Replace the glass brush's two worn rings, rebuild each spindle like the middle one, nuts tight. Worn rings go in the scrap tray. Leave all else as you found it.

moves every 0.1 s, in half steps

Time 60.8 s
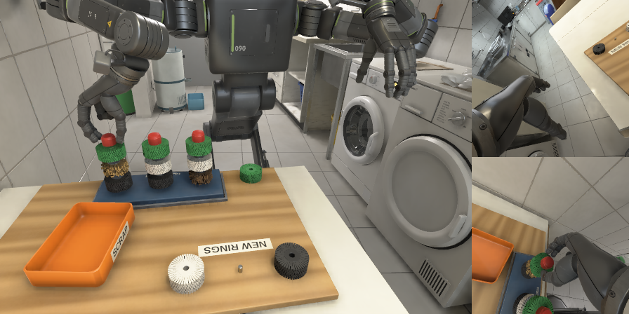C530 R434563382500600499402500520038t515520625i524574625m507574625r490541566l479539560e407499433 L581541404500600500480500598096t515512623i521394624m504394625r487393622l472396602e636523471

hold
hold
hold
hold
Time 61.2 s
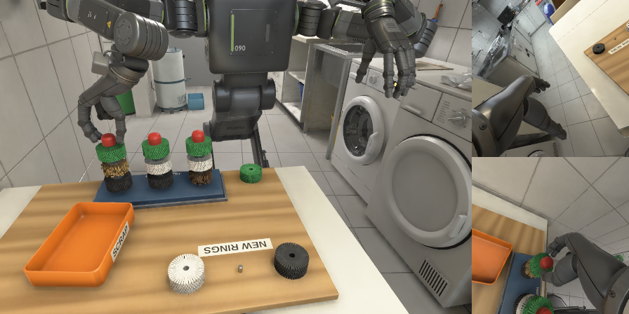C530 R434563382500600500402500520038t515520625i524574625m507574625r490541566l479539560e407499432 L581541404500600500480500598096t515512623i521394624m504394625r487393622l472396602e636523471

hold
R502498501
hold
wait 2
R500498500500498500500t500506500i500495500m500495500
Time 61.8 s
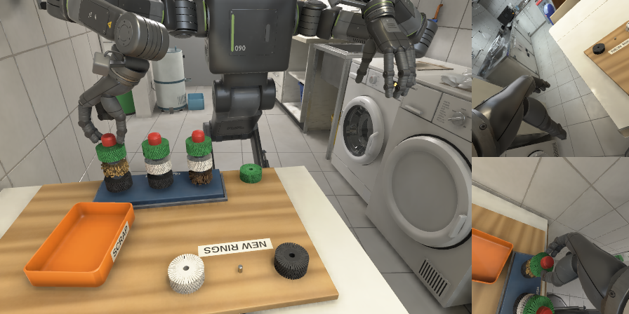C530 R434564382500600500402500520038t515521625i524573625m507573625r490541566l479539560e408499432 L581541404500600500480500598096t515512623i521394624m504394625r487393622l472396602e636523471

R500498502500494500500t500512500i500489500m500489500
R500498502500488500500t500512500i500489500m500489500
R499498502500484500500t500503499i500499500m500499500
R499498502500476500500t501507498i499499499m499499499r500500499l500501498
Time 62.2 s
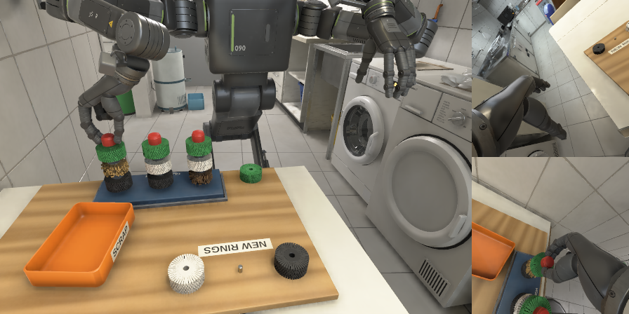C530 R434564382500600500401500513023t515527625i524565626m507565626r490541566l479539560e407499433 L581541404500600500480500598096t515512623i521394624m504394625r487393622l472396602e636523471

R500498502500462500500t501514495i499497498m499497497r500500497l500500497
R499496502500432500500t501515495i499494498m500495497l501500497
R499496502500402498500t500515496i499493499m500494498r500500497l501500497e444504557
R497496503498386499500r500500497
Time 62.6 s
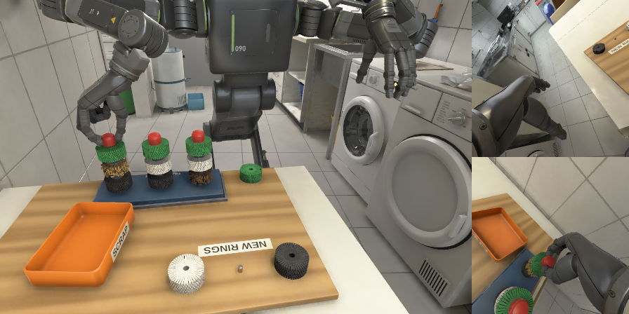C530 R435564382501600501410501457021t516529624i523565625m506565624r490541562l479539556e399500440 L581541404500600500480500598096t515512623i521394624m504394625r487393622l472396602e636524471

R499496502498382500500l500500498
R499496502498380500500r500500497l500500498
R499496502500382500500l500500498
R498496500498392500500t499514496i500494498r499501497l500501498
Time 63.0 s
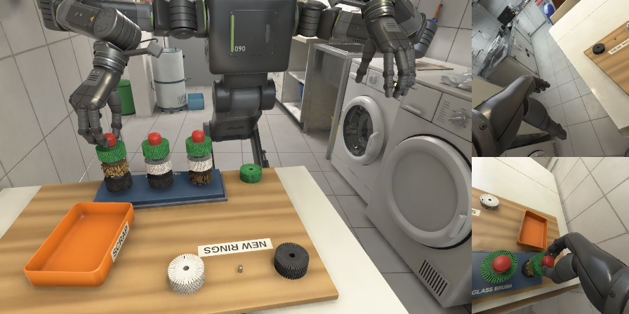C530 R434564382500600501463501407020t517530624i523565625m506565624r491540559l479539554e386507459 L581541404500600500480500598096t515512623i521394624m504394625r487393622l472396602e636524470

R498496500498402499500
R498496500498408499500
R500496500498414499500t498514496i499494498r500501498l500501499
R500496500500416498500
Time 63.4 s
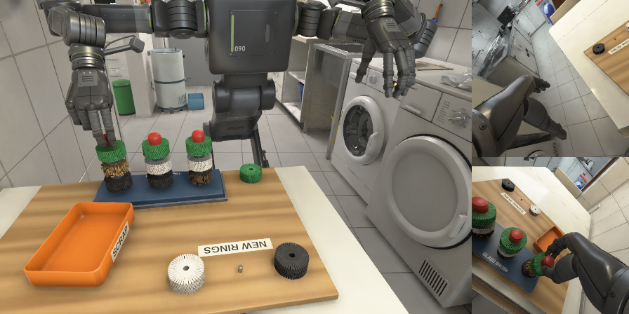C530 R434564382500600500536501407020t516530624i524565625m506565624r490542557l478541552e381511469 L581541404500600500480500598096t515512623i521394624m504394625r487393622l472396602e636524470

R500496500500418498500
R500496500498418499500
R502496500498418499500
R500496500500412500500
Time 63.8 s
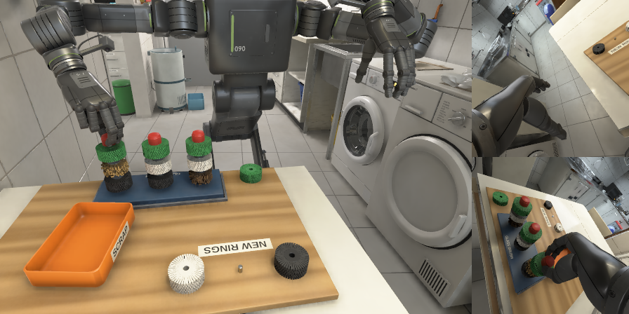C530 R434564382500600500582500443020t516530624i524565625m506565625r490542556l478541552e382511466 L581541404500600500480500598096t515512623i521394624m504394625r487393622l472396602e636524470

R502496500500402500500
R502496500500392500500
R502496500500386500500e555486406
R504496499502382500500
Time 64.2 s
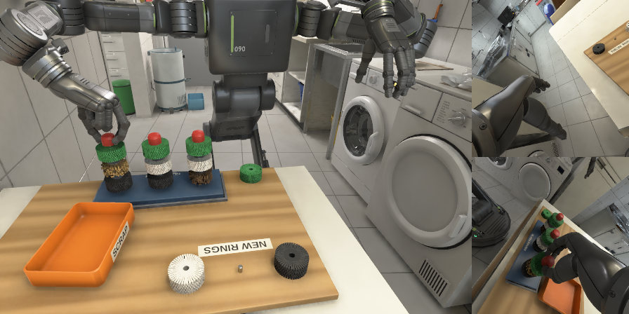C530 R434564382500600499598500518020t516530624i524565625m506566625r490542556l478541552e390508450 L581541404500600500480500598096t515512623i521394624m504394625r487393622l472396602e636524470

R504496501502380500500
R504496501502404500500e564494428
R505496503500448500500
hold
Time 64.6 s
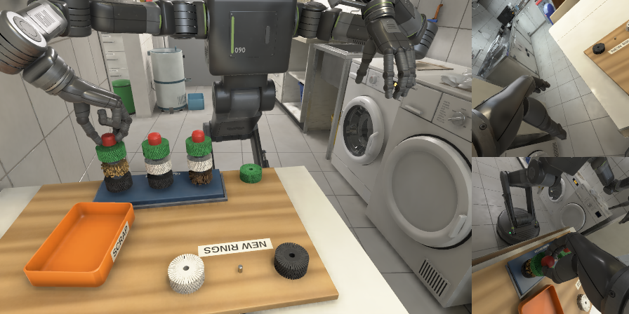C530 R434564381501600500574500567020t516530624i524565625m506565625r490542556l478541552e402507436 L581541404500600500480500598096t515512623i521394624m504394625r487393622l472396602e636524470

hold
R503496503
R503496503502502501500t499508498i499497499m500497499r500501500
R503496503502508501500t500501500i500499500m500499500r500500499
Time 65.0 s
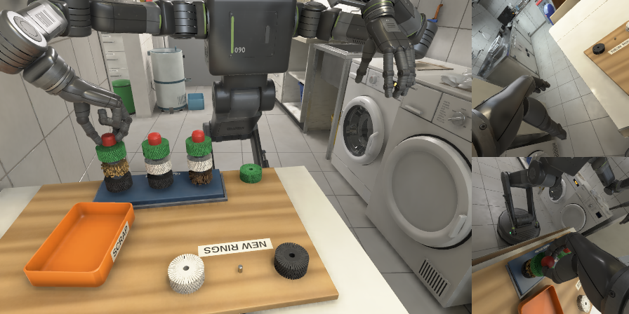C530 R434564382500600500575500566021t516529624i524565625m506565625r490542556l478541552e402507436 L581541404500600500480500598096t515512623i521394624m504394625r487393622l472396602e636524470

R503496503500534500500t500499500i500501500m500501500r500499500
R502496501498576500500t500499500i500502500m500502500r500499500e452500553
R500498502498608500500t500499500i500503500m500503500
R499498504500622500500t501499500i500503500m500503500r500501500
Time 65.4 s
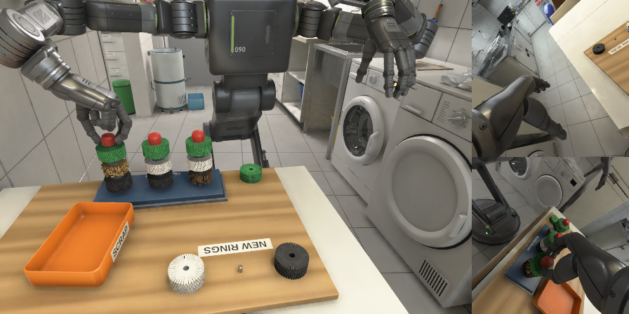C530 R434564382499600500599501514026t515527625i524568625m506568625r490541556l478541552e394507445 L581541404500600500480500598096t515512623i521394624m504394625r487393622l472396602e636524470

R501496504500620498500t500493499i500506500m500506500r500500503l500499502
R502496501500608498500r500499504l500499504
R502496501498598499500t500495500r500499507l500499503
R502496501498590500500r500499505l501499505
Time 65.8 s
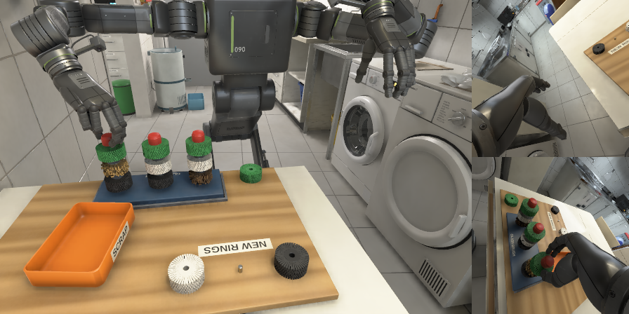C530 R434564382500600500581500441038t515520624i524573625m506573625r490540562l478540555e383511463 L581541404500600500480500598096t515512623i521394624m504394625r487393622l472396602e636524470

R502496501500586500500r500500504l501499504
R502496501500584498500
R502498501500584498500m500500501r500500502l500500502
R502498501500582500500
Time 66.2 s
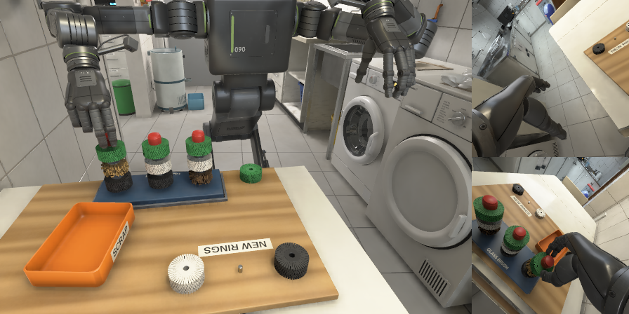C530 R434564382501600500533500406038t515520624i524573625m506573625r490540565l479539559e381513469 L581541404500600500480500598096t515512623i521394624m504394625r487393622l472396602e636524470

R502498500500584500500e507488480
R502496500500590500500
R502498500500596500500e523474443 Le502498501
R502500500500606502500
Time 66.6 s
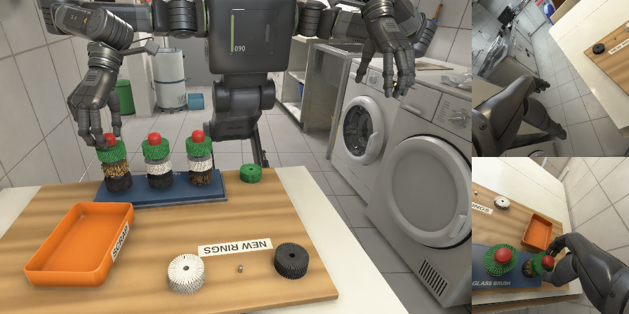C530 R434564382501600500468501405038t515520624i524573625m506573626r490540566l479539560e384510462 L581541404500600500480500598096t515512623i521394624m504394625r487393622l472396602e636523471

R500496498500616502500
R500496502500622502500e565468399
R500498502500626502500 Le498506499
R500498502502624501500
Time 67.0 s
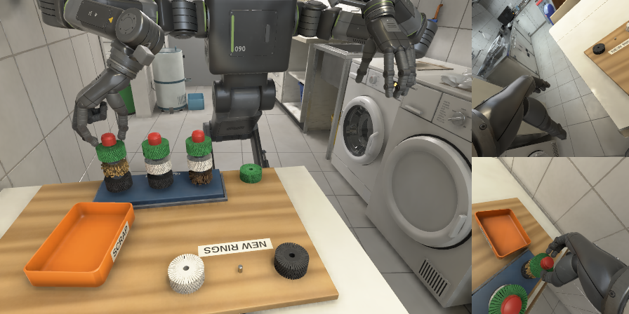C530 R434563381500600499407500464038t515520624i524573625m506573626r490540566l479539560e396503443 L581541404500600500480500598096t515512623i521394624m504394625r487393622l472396602e636524470

R503500503502624500500e574478424
R503496503502602500500e561470446
R500494502500554502500
hold
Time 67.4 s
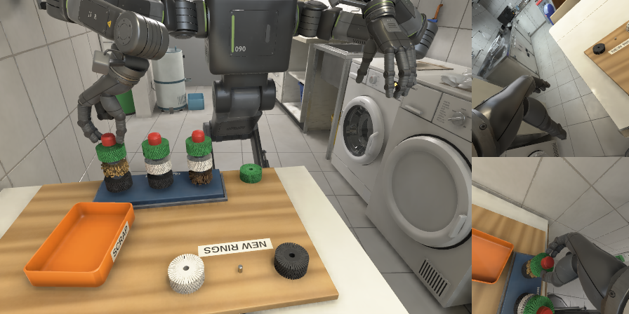C530 R434563381500600499402500520038t515520624i524573625m506573626r490540566l479539560e407500432 L581541404500600500480500598096t515512623i521394624m504394625r487393622l472396602e636524470

R499500504502502500500
hold
hold
R500498502500496500500t500505500i500496501m500494500
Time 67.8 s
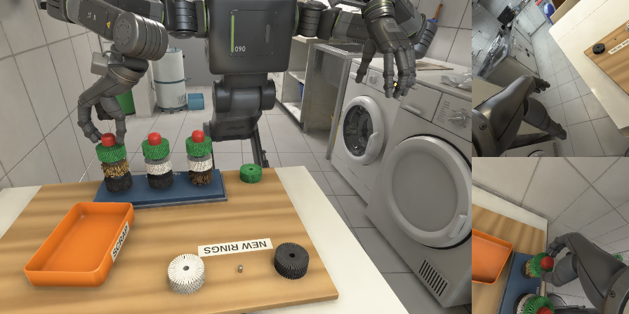C530 R434563382500600500402500521038t515520624i524573625m506573626r490540566l479539560e407500432 L581541404500600500480500598096t515512623i521394624m504394625r487393622l472396602e636524470

R500498502500492500500t500511500i500491501m500489500
R500496502500488500500t499512500i500489500m500488500
R500496502500484500500t500504499i500498499m500498499
R500498502500476500500t500508498i499498499m500497498r500500498l500500498
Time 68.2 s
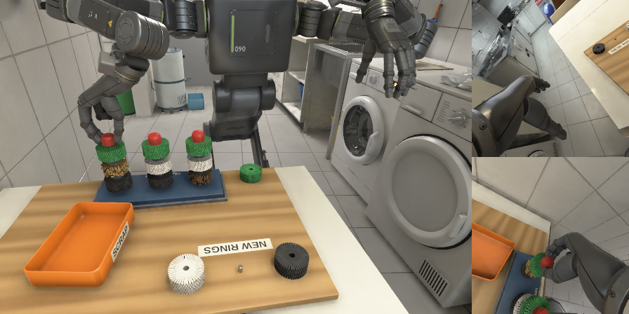C530 R434563382500600500401500510023t516527625i524565625m506565626r490540566l479539560e406500433 L581541404500600500480500598096t515512623i521394624m504394625r487393622l472396602e636524470

R500498502500462500500t501514495i499496498m500495496r500500497l501500497
R499498502498432500500t500515496i499494498m500493497e464496536
R499496502498402499500t500515496i499493498m500492497r500500497l501501497
R499496502500384498500r500500497
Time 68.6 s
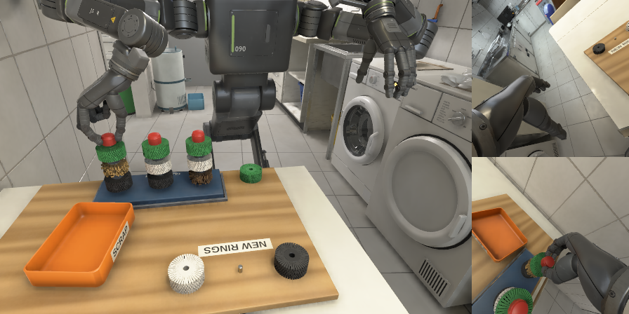C530 R434564382501600500410501457020t516529624i524564625m506564625r490540562l479540556e399500440 L581541404500600500480500598096t515512623i521394624m504394625r487393622l472396602e636524470

R499496502500382500500l500500498e429526588
R500494502498382500500m500493498r500500497l500500498
R500494502498384500500
R500494502498392499500t499515496r500501497l500501498
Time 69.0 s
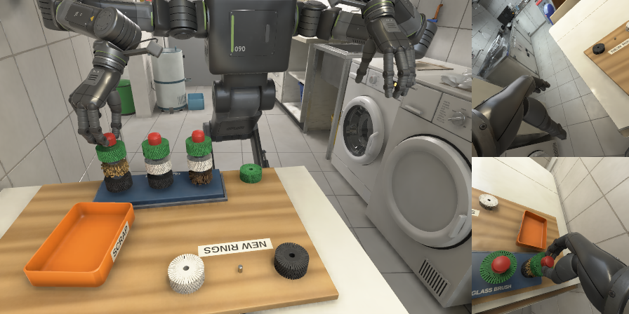C530 R434563382500600501473501404020t516529624i524564625m506564625r491540559l479540553e386506459 L581541404500600500480500598096t515512623i521394624m504394625r487393622l472396602e636524470

R500494502498400499500
R500494500500410498500
R500492500500414498500m500492497r499501499l500501499
R500492500498418499500
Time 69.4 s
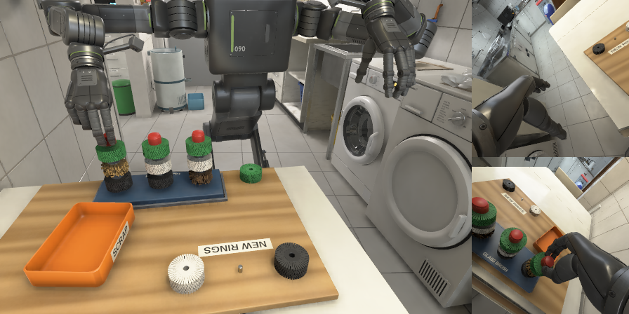C530 R434563382500600501537501407020t516529624i524565625m506565625r490541557l478541552e381511468 L581541404500600500480500598096t515512623i521394624m504394625r487393622l472396602e636524470

R500492500498418499500
R500492500500420498500r500501499l500501499
R500492500500418498500
R500494502500412500500
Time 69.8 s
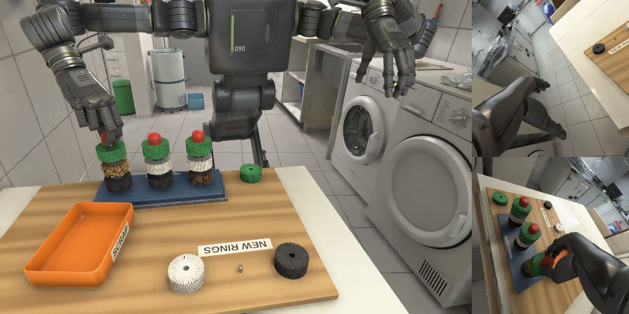C530 R434563382500600500582500443020t516530624i524565625m506565625r490542556l478542551e382510465 L581541404500600500480500598096t515512623i521394624m504394625r487393622l472396602e636524470

R502496501500404500500
R502496501502396500500
R502496500502390500500
R502496501500386500500
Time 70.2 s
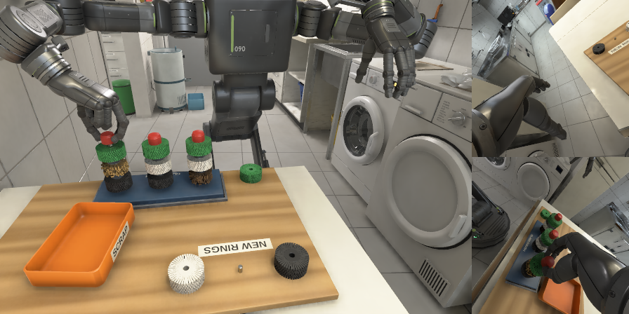C530 R434563382500600500599500516020t515530624i524565625m506565626r490542556l478542551e390508450 L581541404500600500480500598096t515512623i521394624m504394625r487393622l472396602e636524470

R502498501500382500500e572486410
R502496501500398500500
R502494501500444500500
R501496504500482500500
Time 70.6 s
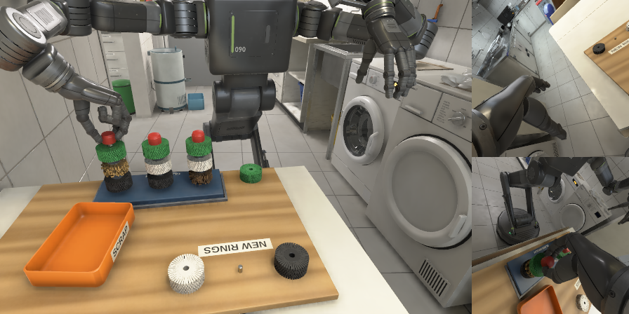C530 R434562382501600500574500567020t515530624i524564625m506565625r490542556l478542551e402507436 L581541404500600500480500598096t515512623i521394624m504394625r487393622l472396602e636524470

Rt500512496i499494498m500492497r500501500
Rt500509497i500496499m500494498
hold
hold
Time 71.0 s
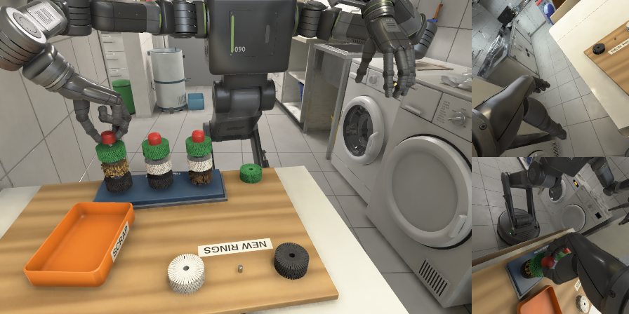C530 R434562382501600500574500567021t514529624i524564625m506565626r490543556l478542551e402507436 L581541404500600500480500598096t515512623i521394624m504394625r487393622l472396602e636524470

R502496501t501510498
R500492502
hold
R500494502
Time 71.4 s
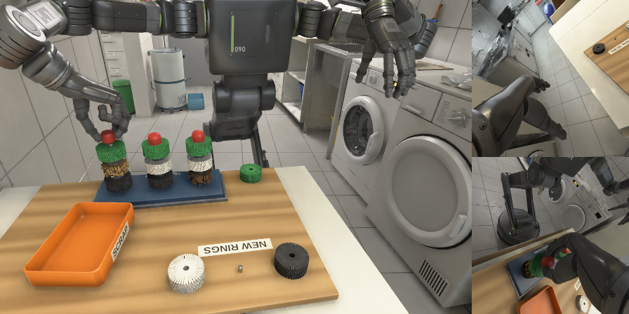C530 R434562382500600500574500567021t514529624i524564625m506565626r490543556l478542551e402506436 L581541404500600500480500598096t515512623i521394624m504394625r487393622l472396602e636524470

hold
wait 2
Rt502510497
hold
R501496504
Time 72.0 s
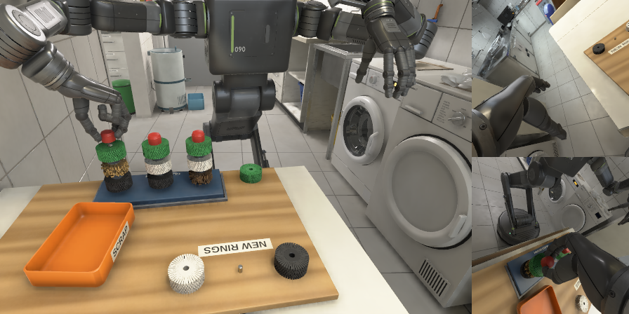C530 R434562382500600500574500567021t515529624i524564625m506565626r490543556l478542551e402506436 L581541404500600500480500598096t515512623i521394624m504394625r487393622l472396602e636524470

hold
hold
hold
R496476501
R491460498500506500500
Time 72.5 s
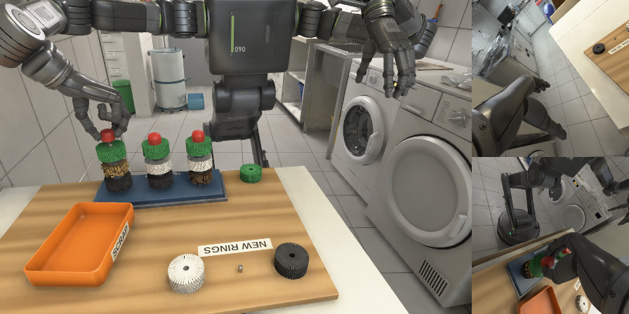C530 R434560382500600500574500567021t515529624i524564625m506565626r490543556l478542551e402506436 L581541404500600500480500598096t515512623i521394624m504394625r487393622l472396602e636524470

R483468496500534500500
R472492495500564502500
R461508493500584500500i499495499e450504556
R454514489500590500500
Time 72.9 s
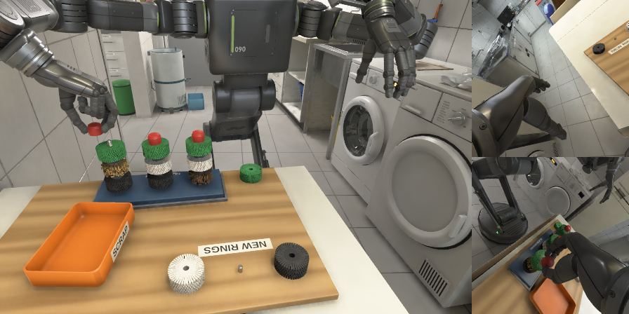C530 R428557380500600500595500533021t515529624i524564625m506565626r490543556l478542551e395506443 L581541404500600500480500598096t515512623i521394624m504394625r487393622l472396602e636524470

R454516489500588500500t502512497m500493497
R454516489500588500500t502514496i498494498m500492497
R456514488498590500500
R456514488498590500500
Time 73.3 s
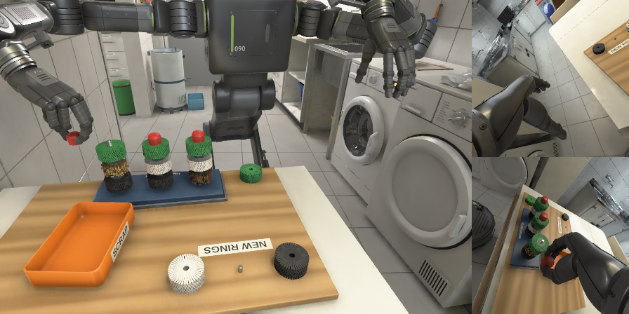C530 R418561377500600501595500469020t516529624i524564625m506564625r490543556l478542551e386509457 L581541404500600500480500598096t515512623i521394624m504394625r487393622l472396602e636524470

R458516490498590500500
R463518491500588500500
R467522492500590500500
R471528491498586500500
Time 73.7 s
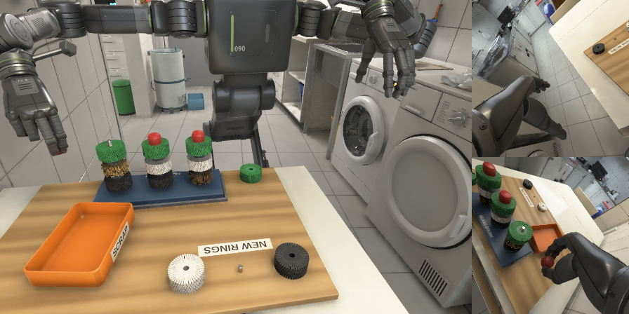C530 R409566375500600501556501417020t516529624i523564625m506564625r490543556l478542551e381512469 L581541404500600500480500598096t515512623i521394624m504394625r487393622l472396602e636524470

R471542491498564500500
R471562493500540500500
R478584495500518500500t501512497i499495499m499493498
R489596499t500509498i500496499m499495498
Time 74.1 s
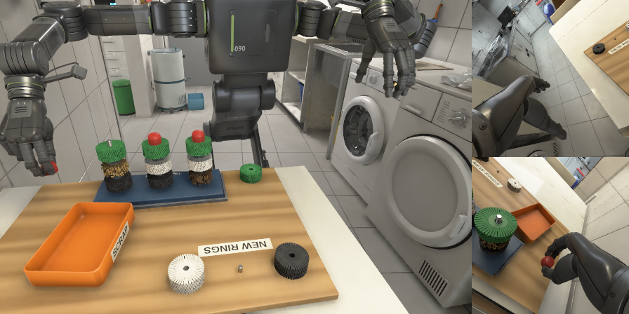C530 R403579373500600500526500404020t516529624i523564625m506564625r490543556l478542551e381514470 L581541404500600500480500598096t515512623i521394624m504394625r487393622l472396602e636524470

R498590500t500510498m500494498
R502576501t500512497i499494498
R502552501t501514496m500493497e506500476
R500530502t501512497i499495499m500494498
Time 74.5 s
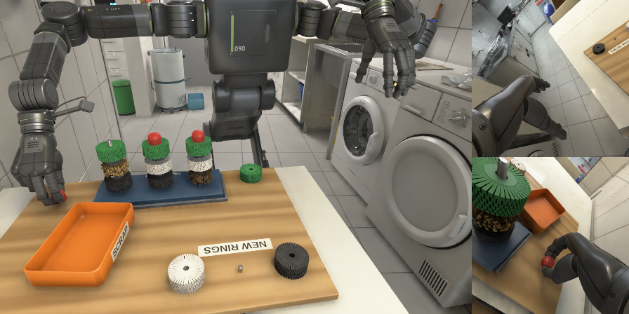C530 R403596373500600500526500404020t516529624i524564625m506564625r490543556l478542551e383515465 L581541404500600500480500598096t515512623i521394624m504394625r487393622l472396602e636524470

R500510500t501511497i499496499
Rt500510497m500495498
hold
hold
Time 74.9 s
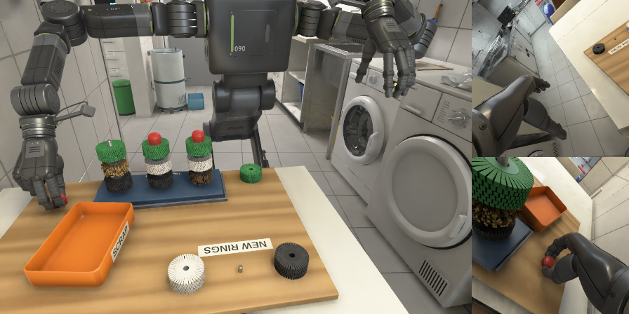C530 R403598373500600500526500404021t515529624i523564625m506565625r490543556l478542551e383515464 L581541404500600500480500598096t515512623i521394624m504394625r487393622l472396602e636524470

R502496501t501507498i500497499m500496498
R502494501t500502500i500499500m500499500
R502492501t500499500i500501500m500501500
R500486502t500499500i500502500m500501500
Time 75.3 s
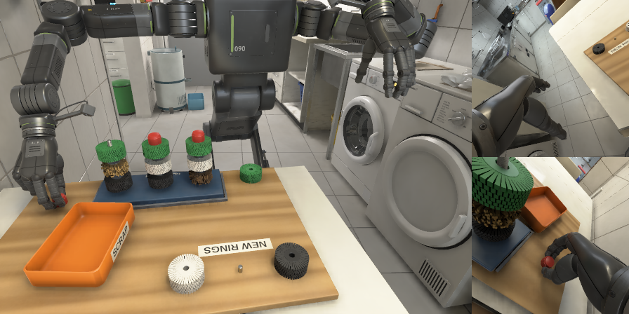C530 R403597373500600500526500404024t515527624i524565625m506566626r490543556l478542551e383515464 L581541404500600500480500598096t515512623i521394624m504394625r487393622l472396602e636524470

R500468502t500499500i500502500m500502500
R502446501t500498500i500503500m500502500
R509420504t500495500i500506500m500506500r500499501l500499501
R518400506t500493500i500507500m500508500r500500503l501498504
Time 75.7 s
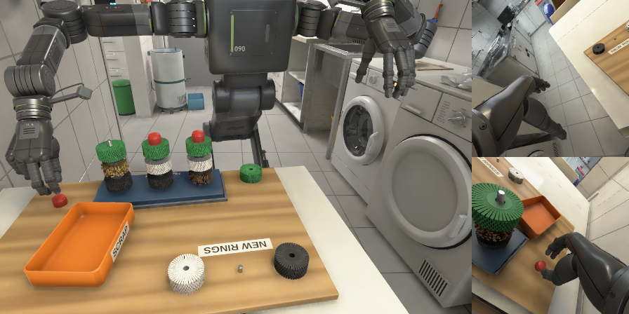C530 R404584373500600500526500404032t515524624i524570625m506570625r490543557l478542551e381514468 L581541404500600500480500598096t515512623i521394624m504394625r487393622l472396602e636524470

R531396509t500494500r500498506l500499503
R546404511502504500500i500503500r500499503l501498505
R559418512502524500500r500497504l500500503
R566434514502546500500r500498504l500500503
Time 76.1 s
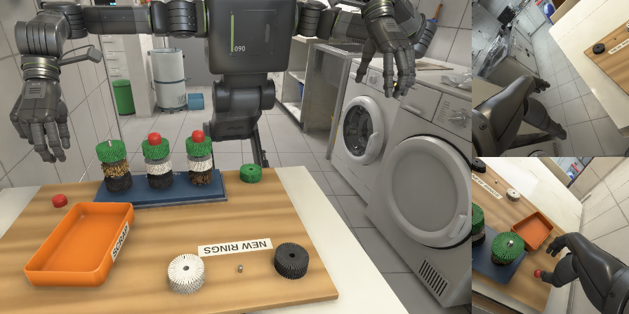C530 R414566375500600501515500401041t515519624i524574625m506575626r490540562l478540557e380513471 L581541404500600500480500598096t515512623i521394624m504394625r487393622l472396602e636524470

R574446514500562500500l500500502
R580456515500570500500
R589464517500572500500r500501501e529466429 Le500500498
R599466518500570500500r500501501l500500501e545452408
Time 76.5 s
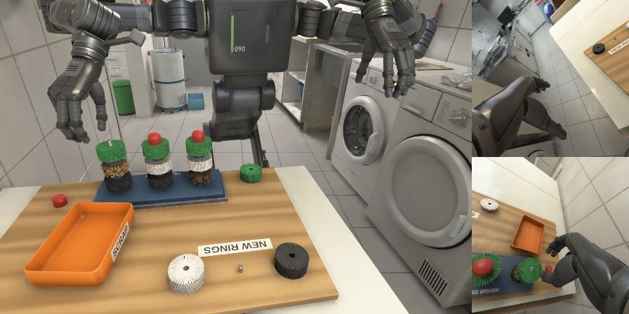C530 R431557378500600500466500406041t515519624i524574625m506575626r490540565l478540558e384509462 L581541404500600500480500598096t515512623i521394624m504394625r487393622l472396602e636524470

R606466521500570500500
R611470524502570500500l500499501
R612472526502570500500
R611472524502568500500e616440396
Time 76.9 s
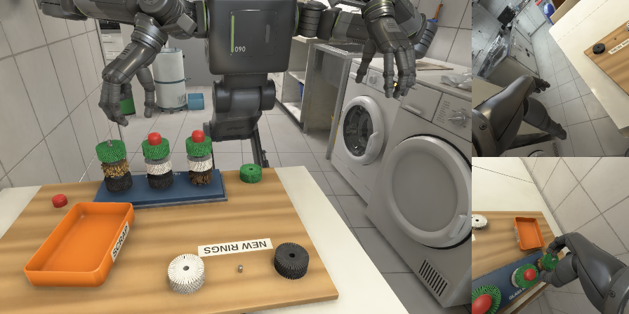C530 R453551383501600499425500434041t515519624i524574625m506575626r490540566l478539559e400499440 L581541404500600500480500598096t515512623i521394624m504394625r487393622l472396602e636524470

R612472526502570500500l501500500e632426411
R609470524502570501500e640418432
R599482523502564500500e635426454
R585502520502556500500e618448468
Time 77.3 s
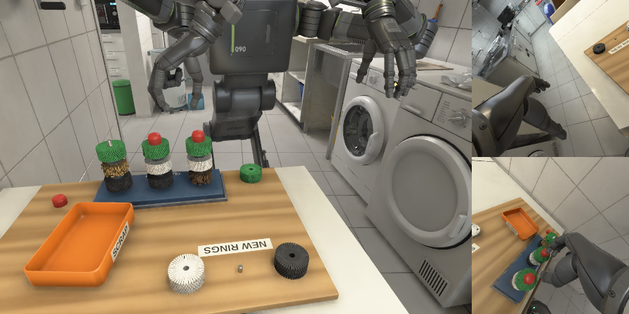C530 R475547387500600499403500476041t515519624i524574625m506575626r490540566l479539559e427483425 L581541404500600500480500598096t515512623i521394624m504394625r487393622l472396602e636524470

R557524514502538500500e586472480
R527538508501518498500e548494488
R507532502500504498500e519504493
R499518502e505504497
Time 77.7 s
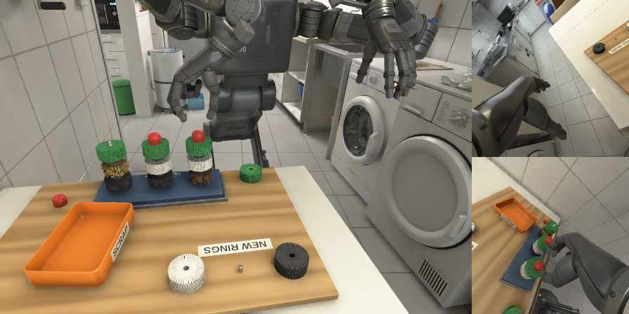C530 R481554388500600500401500488041t515519624i524574625m506575626r490540566l479539559e440480422 L581541404500600500480500598096t515512623i521394624m504394625r487393622l472396602e636524470

Re501504498
hold
hold
hold
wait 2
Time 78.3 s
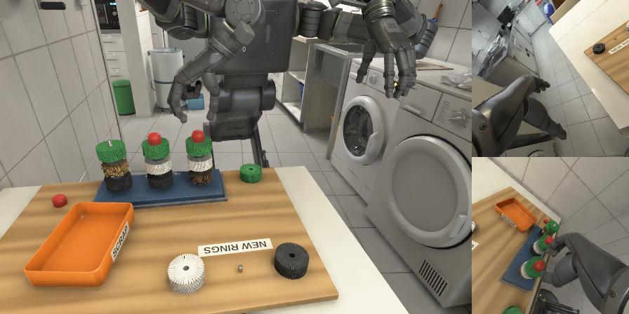C530 R481554388500600500401500488041t515519624i524574625m506575626r490540566l479539559e440481422 L581541404500600500480500598096t515512623i521394624m504394625r487393622l472396602e636524470

hold
hold
R496498501
hold
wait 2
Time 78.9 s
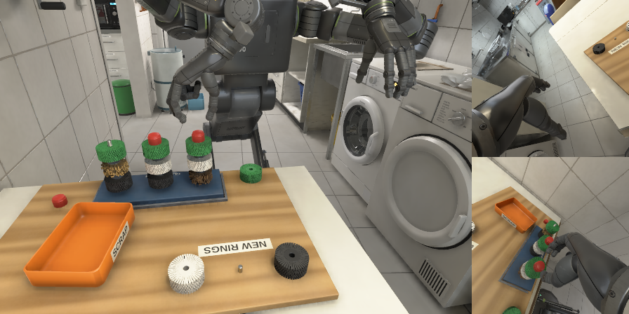C530 R481554388500600500401500488041t515519624i524574625m506575626r490540566l479539559e439481422 L581541404500600500480500598096t515512623i521394624m504394625r487393622l472396602e636524470

R499512502t500502500m500499499
R499526502t500507499i500497500m500496499r500500499l500500499
R499538502t500502500i500499500m500499500r500500501l500500501
R500540502t500507499i500497500m500496500r500500499l500500499
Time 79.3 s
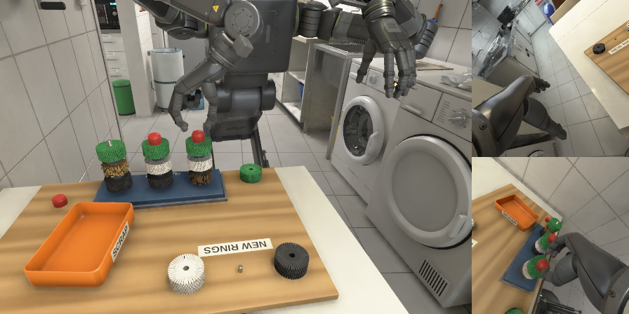C530 R481560388500600500401500488035t515523624i524573625m506573625r490540566l479539559e440483421 L581541404500600500480500598096t515512623i521394624m504394625r487393622l472396602e636524470

R499534502t500497500i500501500m500501500r500500501l500500501
R499522502m500501500
R499510502i500501500
hold
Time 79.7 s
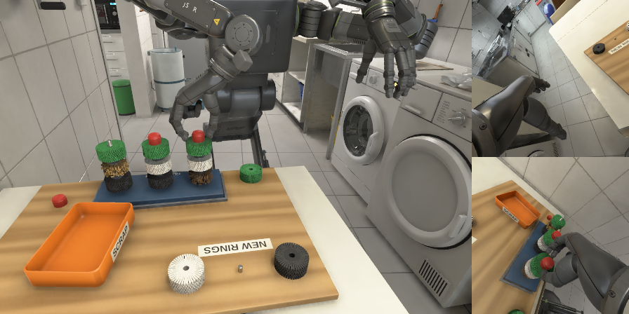C530 R481564388500600500401500488038t515521624i524573625m506573625r490540566l479539560e440486419 L581541404500600500480500598096t515512623i521394624m504394625r487393622l472396602e636524470

hold
R498498500500496500500t500502500i500498500m500498500
R498498500500492500500t500507500i500493500m500492500
R499498502500490500500t500511500i500489500m500489500e499494502
R500498502500486500500t500510500i500489500m500490500e497488505
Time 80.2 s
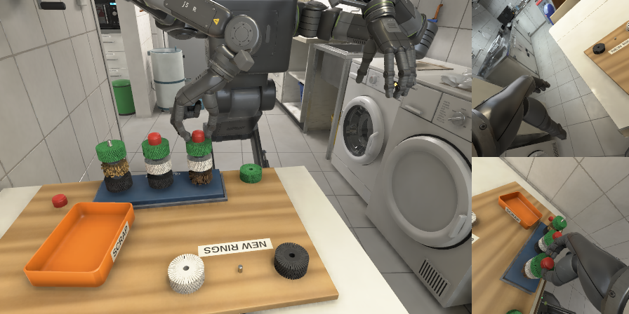C530 R481564388500600500401500483027t515525624i524567625m506566625r490540566l479539560e440486420 L581541404500600500480500598096t515512623i521394624m504394625r487393622l472396602e636524470

R499498502500476500500t500501500i500502500m500502500r500500499l500500499
R499498502500462500500t500508497i499501499m500500498r500500498l500500498
R496498501500430500500t501516494i498497497m500495496r500500497l501500497
R496498501500400498500t501520493i499492497m500492496r500500497
